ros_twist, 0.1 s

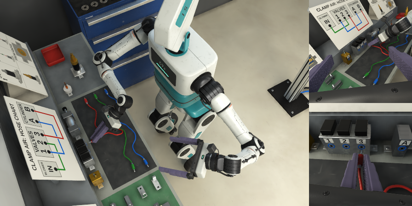R 575 14 51, 79 4 -61, -9 -98 -17, 12. L 374 365 294, 58 -75 -32, -80 -60 -5, 128. Base. Camera 651 733 1463, -27 -44 -86, -83 56 -2

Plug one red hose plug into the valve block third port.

right_twist: {linear: {x: 0.037, y: 0.010, z: -0.009}, angular: {x: 0.00, y: 0.00, z: 0.00}}
right_gripper: {position: 0.000}
left_twist: {linear: {x: 0.000, y: 0.000, z: 0.000}, angular: {x: 0.00, y: 0.00, z: 0.00}}
left_gripper: {position: 0.128}
cmd_vel: {linear: {x: 0.000, y: 0.000}, angular: {z: 0.00}}
